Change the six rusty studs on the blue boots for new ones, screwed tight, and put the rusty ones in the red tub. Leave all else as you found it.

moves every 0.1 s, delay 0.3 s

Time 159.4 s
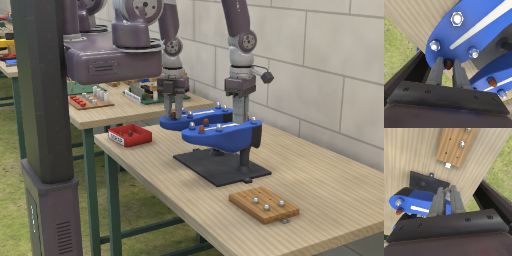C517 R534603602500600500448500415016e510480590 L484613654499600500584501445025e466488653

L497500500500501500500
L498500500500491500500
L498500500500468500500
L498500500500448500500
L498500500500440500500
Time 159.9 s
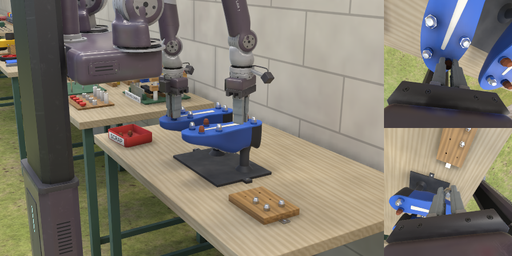C517 R534603602500600500448500415016e509480590 L484613654500600500568500426016e466488653

L498500500500440500500
L498500500499440500500
L498500500499439500500e497501500
L498500500500439500500
L498500500500439500500
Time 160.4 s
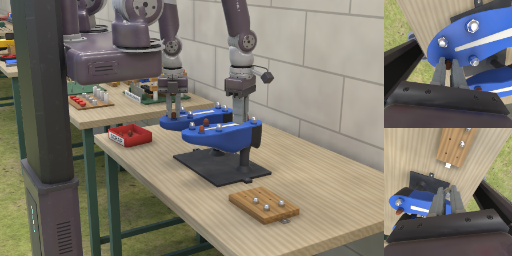C517 R534603601500600500448500415016e509480590 L484613654500600500599500510016e466488653

L499500500499439500500
L499500500499440500500
L499500500500440500500e500500500
L499500500500439500500
L499500500499439500500
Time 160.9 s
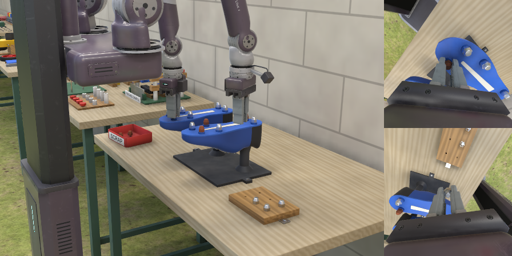C517 R534603602500600500448500415016e509480590 L484613654500600500537500593016e466488653

L499500500499439500500e500500501
L499500501500439500500
L499500501500439500500
Re501500500 L499500501500439499500e498501500
L498500501500439499500
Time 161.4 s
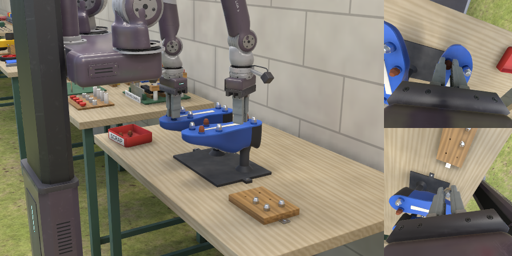C517 R534603601500600500448500415016e509480590 L484612654499600500435499576016e466488653

L498500501500440500500
L498500501500439500500
L498500501500439500500
L498500501500439500500
L498500501500439500500
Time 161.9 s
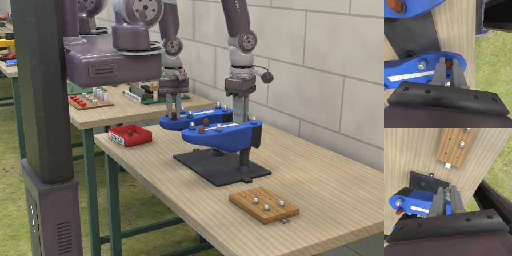C517 R534603601500600500448500415016e509480590 L484612654499600500406499466016e466488653

L498500501500448500500
L497500501500471500500
hold
L497500501500499500500
hold
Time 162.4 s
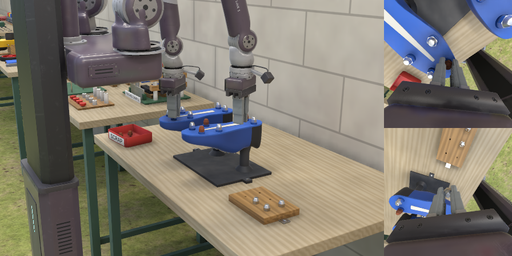C517 R534603601500600500448500415016e509480590 L484612654499600500467500406016e467487653

L498499500
hold
hold
hold
L498499500500500500510
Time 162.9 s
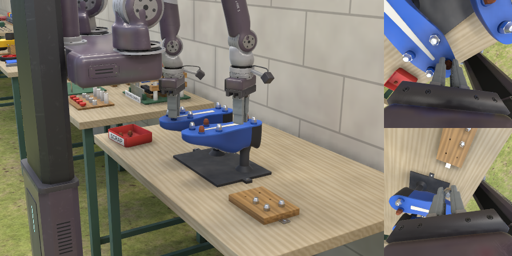C517 R534603601500600500448500415016e509480590 L484612654499600500470500405016e467487653

L498499500500500500509
hold
hold
L500500500500506500500
L499500500499526499500
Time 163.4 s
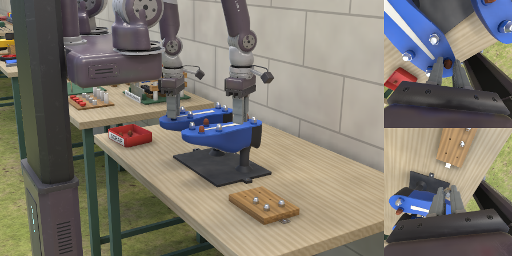C517 R534603602500600500448500415016e509480590 L484612654499600500470500404025e467487653

L498500500498547499500
L498500501499557499500
L498500500500558499500
L499499500500558499500e498502500
L500499500500558499500
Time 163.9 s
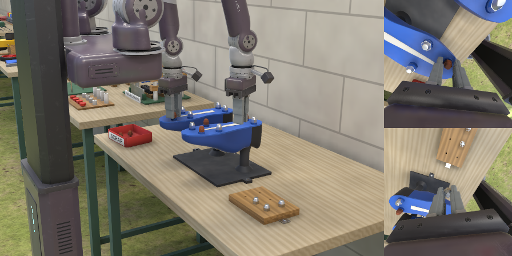C517 R534603602500600500448500415016e509480590 L484613654500600498432498427025e466488654

Re499500500 L499500500500559499500e503499501
L499500500500559499500
Re499500500 L499499500500558499500e501500500
L499499500500558498500
L498499499500558499500
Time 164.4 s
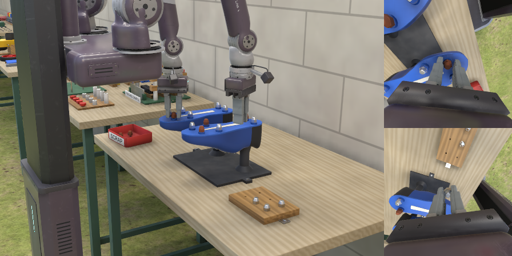C517 R534603602500600500448500415016e509480590 L484613654499600498403500523025e465488654

L498499499500559499500
L499499500500559498500
L499500500500558498500
L499500500501558499500
L499499500501558499500
